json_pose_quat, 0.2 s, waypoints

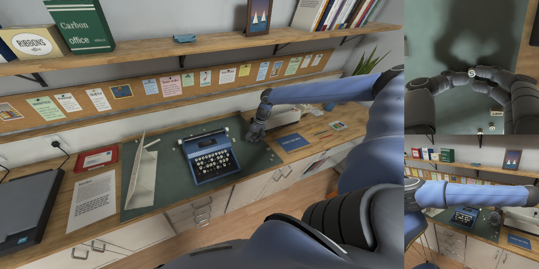R 661 -616 28, 0 1 -100, -8 -100 -1, 6, tips 0 -16 158, 15 14 160, -15 12 159. Base. Head -20 45. Camera 132 -37 795, 66 -24 -71, -34 -94 0
{"arm": {"position": [0.661, -0.616, 0.028], "rotation": [0.003, -0.999, 0.041, 0.000], "gripper": 0.006, "thumb": [0.000, -0.016, 0.158], "index": [0.015, 0.014, 0.160], "middle": [-0.015, 0.012, 0.159]}, "base": [0.000, 0.000, 0.000], "head": [-0.348, 0.785]}

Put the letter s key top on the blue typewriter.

{"arm": {"position": [0.662, -0.616, 0.039], "gripper": 0.003, "thumb": [0.000, -0.015, 0.157], "index": [0.015, 0.012, 0.159], "middle": [-0.015, 0.011, 0.159]}, "head": [-0.347, 0.784]}
